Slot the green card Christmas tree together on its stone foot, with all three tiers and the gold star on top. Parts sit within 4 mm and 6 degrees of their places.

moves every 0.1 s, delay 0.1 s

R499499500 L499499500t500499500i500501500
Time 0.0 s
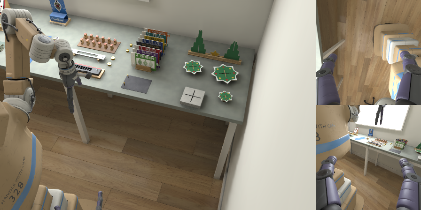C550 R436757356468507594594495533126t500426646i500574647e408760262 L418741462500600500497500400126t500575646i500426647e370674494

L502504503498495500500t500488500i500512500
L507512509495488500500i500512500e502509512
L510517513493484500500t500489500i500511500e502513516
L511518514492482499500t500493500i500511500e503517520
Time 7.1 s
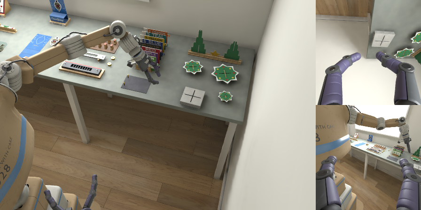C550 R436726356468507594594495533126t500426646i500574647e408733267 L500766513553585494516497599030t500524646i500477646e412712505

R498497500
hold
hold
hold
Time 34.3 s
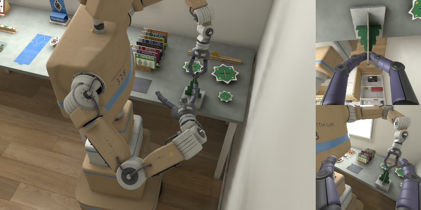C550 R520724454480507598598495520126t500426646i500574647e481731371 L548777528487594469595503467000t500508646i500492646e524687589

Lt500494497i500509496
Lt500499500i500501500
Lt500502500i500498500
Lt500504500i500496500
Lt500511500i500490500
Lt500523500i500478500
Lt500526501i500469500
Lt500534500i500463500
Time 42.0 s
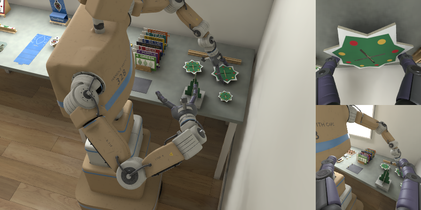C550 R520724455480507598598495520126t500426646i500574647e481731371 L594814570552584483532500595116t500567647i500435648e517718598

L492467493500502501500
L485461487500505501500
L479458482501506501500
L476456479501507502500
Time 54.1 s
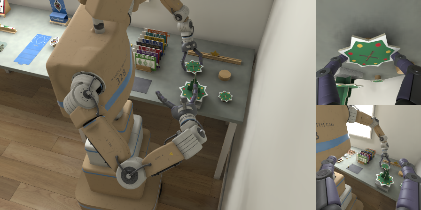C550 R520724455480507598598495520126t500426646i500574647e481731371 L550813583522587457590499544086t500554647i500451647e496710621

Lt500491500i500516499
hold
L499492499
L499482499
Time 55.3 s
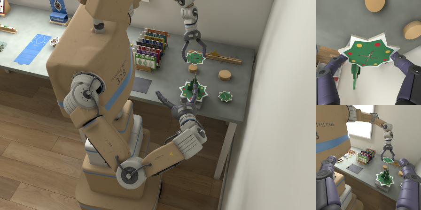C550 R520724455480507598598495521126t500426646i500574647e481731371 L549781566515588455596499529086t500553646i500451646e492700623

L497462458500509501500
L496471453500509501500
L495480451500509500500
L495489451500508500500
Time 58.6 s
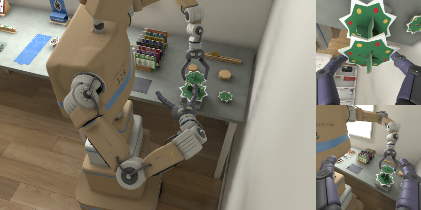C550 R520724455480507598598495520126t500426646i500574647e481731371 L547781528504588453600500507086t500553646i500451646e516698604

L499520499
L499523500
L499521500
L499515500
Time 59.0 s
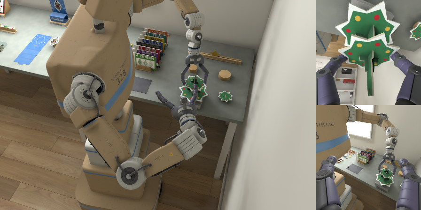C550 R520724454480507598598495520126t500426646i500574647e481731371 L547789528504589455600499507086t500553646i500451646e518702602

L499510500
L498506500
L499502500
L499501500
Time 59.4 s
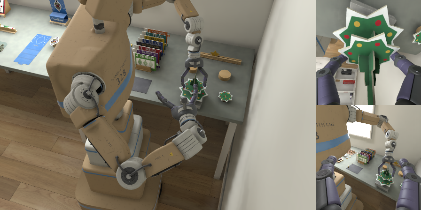C550 R520724455480507598598495520126t500426646i500574647e481731370 L547795528504589455600499507086t500553646i500451646e518705602

hold
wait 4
L499499501
hold
hold
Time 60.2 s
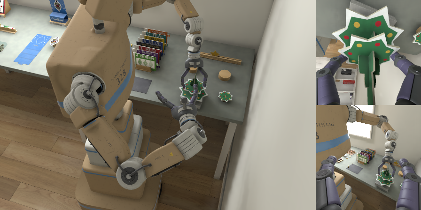C550 R520724454480507598598495520126t500426646i500574647e481731371 L547795528504589455600499507086t500553646i500451646e518706601

hold
Lt500495500i500507500
Lt500499500i500500501
Lt500502500i500498500
Lt500504500i500496500
Lt500509500i500490500
Lt500507500
Lt500503500i500495500
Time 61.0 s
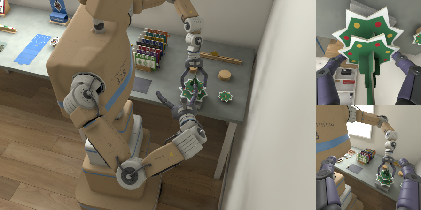C550 R520724455480507598598495520126t500426646i500574647e481731371 L547795529504589455600499507096t500558646i500445647e518706602

Lt500499500
hold
L499499500
L499494500
L498484501
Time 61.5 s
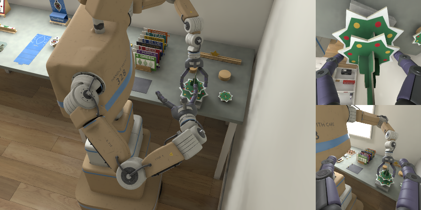C550 R520724455480507598598495520126t500426646i500574647e481731371 L547795529504589455600499507103t500561646i500440647e518706602

L498475507e497484506
L497470518
L501468526501499501500
L508469530501496501500
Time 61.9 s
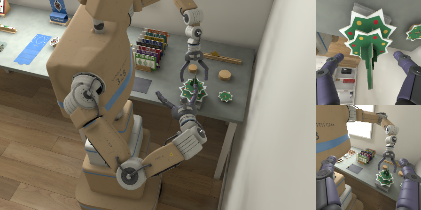C550 R520724454480507598598495521126t500426646i500574647e481731371 L546785534505589455600499507103t500561646i500440647e515700606

L522476525501493501500
L537490513501491500500
L546502502501490500500
L547509495501489500500
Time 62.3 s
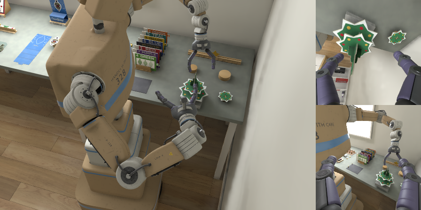C550 R520724455480507598598495520126t500426646i500574647e481731371 L556777542508590456599499516103t500561646i500440647e512696608

L546514491501489500500
L542520489501489500500
L535526487501490500500
L528531486501490499500
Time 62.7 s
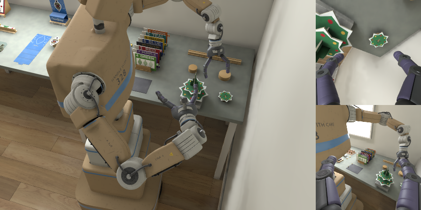C550 R520724455480507598598495520126t500426646i500574647e481731371 L578785539513590459594501533103t500561646i500440647e522700596

L521533486501491499500
L514530488501493499500
L508525490501496499500
L504520492
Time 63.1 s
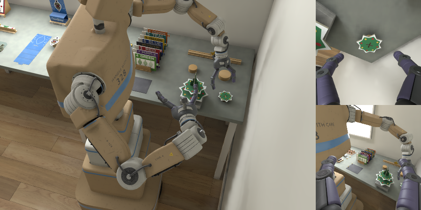C550 R520724454480507598598495520126t500426646i500574647e481731370 L587798533518591462590501543103t500561646i500440647e528709583

L501513494
hold
hold
hold
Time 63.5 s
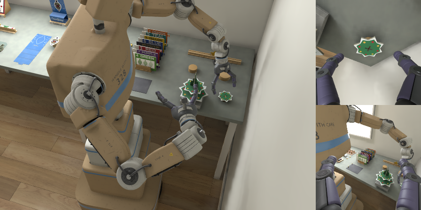C550 R520724454480507598598495520126t500426646i500574647e481731370 L588803531518591462590500544103t500561646i500440647e529713578

hold
L501507497t500494500i500505500
L503515493t500488500i500511500
L503518492t500489500i500512500
L502515493t500492500i500505500
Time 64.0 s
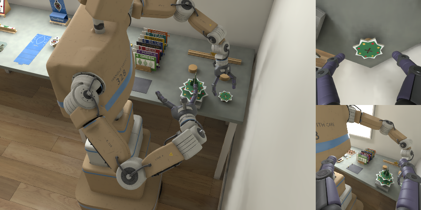C550 R520724454480507598598495520126t500426646i500574647e481731370 L588807530518591462590500544093t500555646i500445647e529716575

L501511495t500496500i500505500
L500508496t500505501i500504500
L499504498t500501501i500511500
Lt500498500i500501500
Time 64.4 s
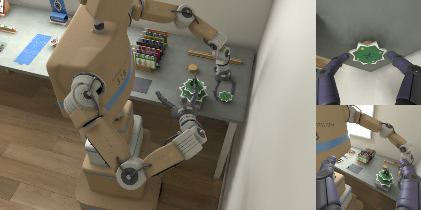C550 R520724454480507598598495520126t500426646i500574647e481731370 L590813527518591462590500544079t500549646i500453647e529720568

Li500503500
Li500497500
Lt500499500
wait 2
Li500499500
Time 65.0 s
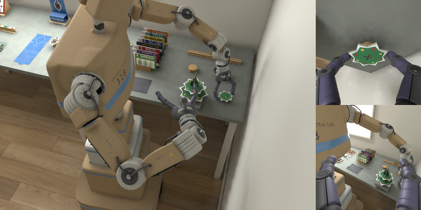C550 R520724454480507598598495520126t500426646i500574647e481731370 L590813527518591462590500544074t500547646i500456647e529721568

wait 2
Lt500489500i500512500
hold
Lt500489500i500512500
Lt500496500i500503500
Lt500497499i500506499
Lt500494499i500512498
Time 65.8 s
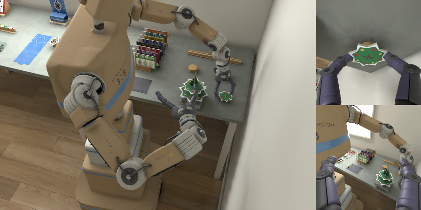C550 R520724454480507598598495520126t500426646i500574647e481731370 L590813527518591462590500544058t500537647i500463647e529721568

Lt500491498i500515497
Li500513497
Lt500489498i500514497
hold
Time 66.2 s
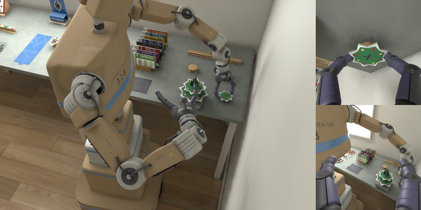C550 R520724454480507598598495520126t500426646i500574647e481731370 L590813527518591462590500544056t500537646i500464646e529721568

hold
L498486501
L496473501
L490463501500502500500e503472521
L484456501500505500500
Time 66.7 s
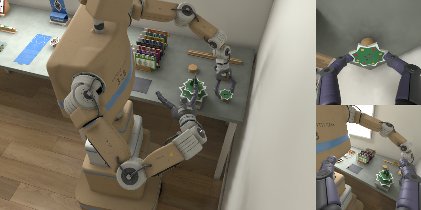C550 R520724454480507598598495521126t500426646i500574647e481731370 L590808527519591462590500544056t500537646i500464646e529717571

L478450501500508500500
L475448500500509501500
L475448501500509501500
L475448501500509501500
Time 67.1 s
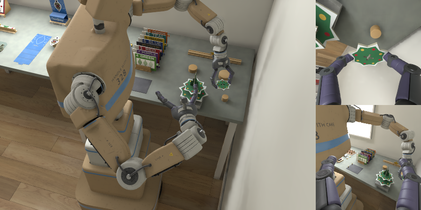C550 R520724454480507598598495521126t500426646i500574647e481731370 L582789528516591461594499535056t500537646i500464646e528703584

L473449501501509501500
L470451500501509501500
L463458500500510501500
L455467501500510501500e486482518
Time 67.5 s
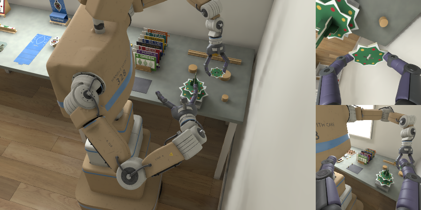C550 R520724454480507598598495521126t500426646i500574647e481731370 L571768528511591460597498524056t500537646i500464646e523691592

L451484501500509501500e486489518
L453500501500508502500
L464514501500506502500
L477522500500504501500
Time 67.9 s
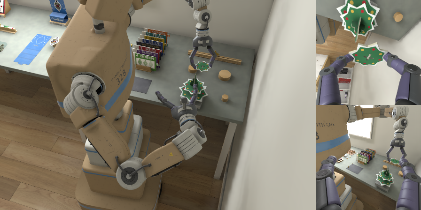C550 R520724454480507598598495521126t500426646i500574647e481731370 L552761528506591459599499511056t500537646i500464646e517686601

L488522500
L495516500500501501500
L497508500
hold
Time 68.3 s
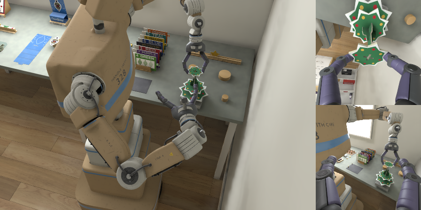C550 R520724455480507598598495521126t500426646i500574647e481731371 L546770528503591459600500508056t500537646i500464646e517691603

hold
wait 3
L500499500
L500499499
hold
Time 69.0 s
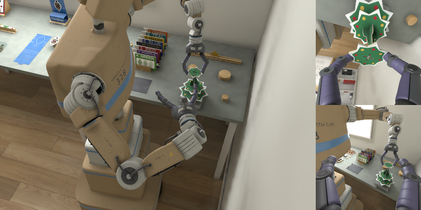C550 R520724455480507598598495520126t500426646i500574647e481731371 L546770528503591459600500507056t500537646i500464646e517691602

hold
hold
L501499501
L502499502
L501500501
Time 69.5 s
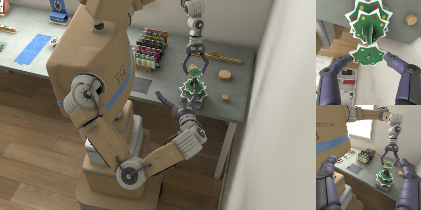C550 R520724454480507598598495520126t500426646i500574647e481731371 L546771528503591459600500507056t500537646i500464646e517692602

L500501500
L499502500
L499503500
hold
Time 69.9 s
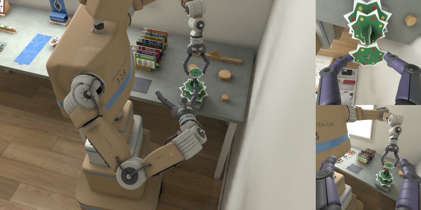C550 R520724455480507598598495520126t500426646i500574647e481731371 L547771528503591459600500507056t500537646i500464646e517692602

hold
hold
L499505500
L499511500
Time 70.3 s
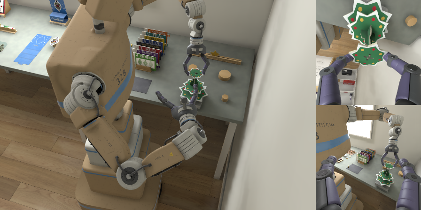C550 R520724455480507598598495520126t500426646i500574647e481731371 L547772528503591459600500507056t500537646i500464646e518692602

L499513501
L499512500
L498509500
L499507500
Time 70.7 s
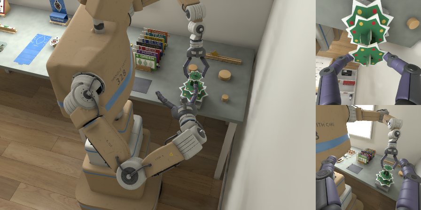C550 R520724455480507598598495520126t500426646i500574647e481731371 L547778529503591459600500507056t500537646i500464646e518695601

L499505500
L499504500
hold
hold
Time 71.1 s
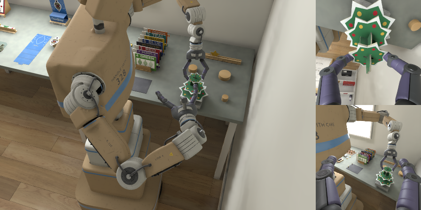C550 R520724455480507598598495520126t500426646i500574647e481731371 L547781529503591459600500507056t500537646i500464646e519697601

hold
L498503500501500499500
L499507500
L499508500
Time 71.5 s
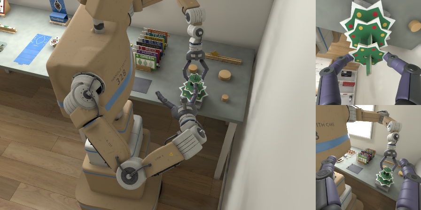C550 R520724455480507598598495520126t500426646i500574647e481731371 L547782529504592460600499507056t500537646i500464646e519697601

L499507500
L499505499
L499502499
L499500500
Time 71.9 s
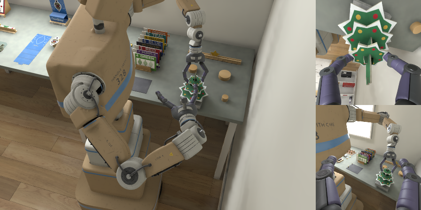C550 R520724455480507598598495520126t500426646i500574647e481731371 L547785528503592460600499507056t500537646i500464646e519699600

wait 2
Lt500495499i500507499
Lt500500501i500501500
Lt500502500i500498500
Lt500504500i500496500
Lt500508499i500492500
Lt500507500i500492500
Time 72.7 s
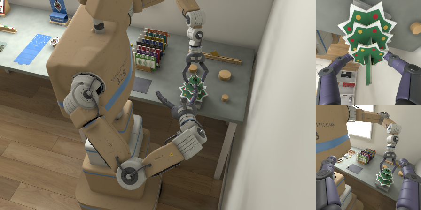C550 R520724454480507598598495520126t500426646i500574647e481731371 L547786528504592460600499507062t500540646i500461647e519700600

Lt500504500i500495500
hold
L498493500
L498482500
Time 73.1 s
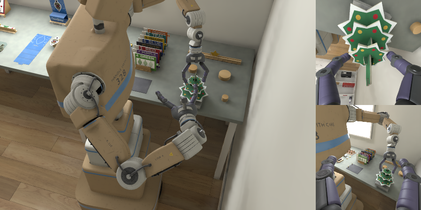C550 R520724455480507598598495520126t500426646i500574647e481731371 L547785528504592460600499507074t500546646i500455647e519700600

L502480509500496500500
L507487524500490500500e488492515
L512496537500484500500
L514502543500482500500
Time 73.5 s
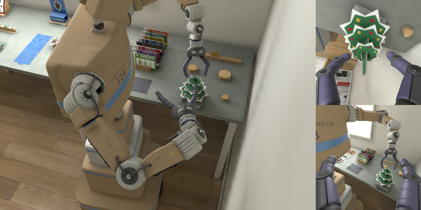C550 R520724454480507598598495521126t500426646i500574647e481730371 L550779535508592461598499517074t500546646i500455647e516696604

L514506543500481500500
L515506544500481499500
L515506544500481499500
L514506544500481500500
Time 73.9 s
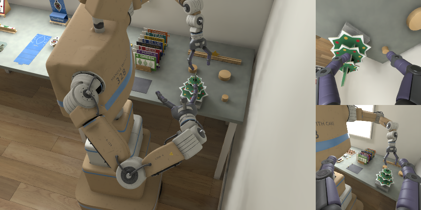C550 R520724455480507598598495520126t500426646i500574647e481730371 L556782552517591463591499541074t500546646i500455647e507698614

L515506544500481500500
L515506543500481499500
L514505543500481499500
L514505543500481499500
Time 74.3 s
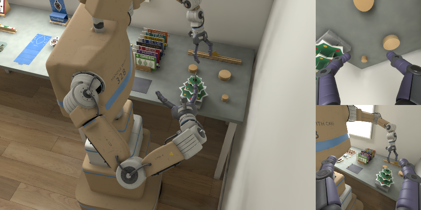C550 R520724455480507598598495520126t500426646i500574647e481730371 L563786573528591470574500567074t500546646i500455647e500700619

L514505542500481499500
L515505542500481499500
L515506542500481500500
L515506543501480500500
